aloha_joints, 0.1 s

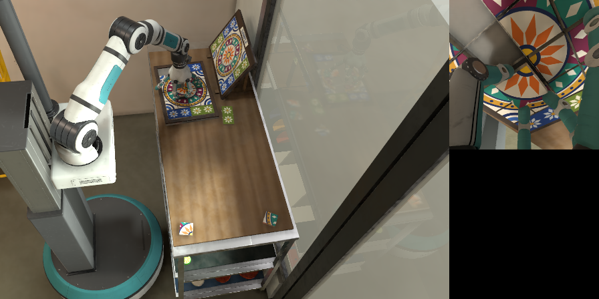R joints -50 55 82 -8 49 142, 459 436 58, 1 -15 -99, 6 -99 15, 54, tips 0 -35 147, 99 -32 139, 20 28 147, -20 29 146, -105 -34 136. Torso joints 745. Base. Camera 302 -840 1539, 17 53 -83, 98 -18 9
[-0.873, 0.964, 1.437, -0.138, 0.847, 2.477, 0.34, 0.000, -0.035, 0.147, 0.099, -0.032, 0.139, 0.020, 0.028, 0.147, -0.020, 0.029, 0.146, -0.105, -0.034, 0.136, 0.745, 0.000, 0.000, 0.000]

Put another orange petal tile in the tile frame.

[-0.873, 0.979, 1.429, -0.137, 0.844, 2.486, 0.25, 0.000, -0.030, 0.146, 0.099, -0.032, 0.139, 0.019, 0.023, 0.146, -0.020, 0.026, 0.146, -0.106, -0.034, 0.135, 0.745, 0.000, 0.000, 0.000]
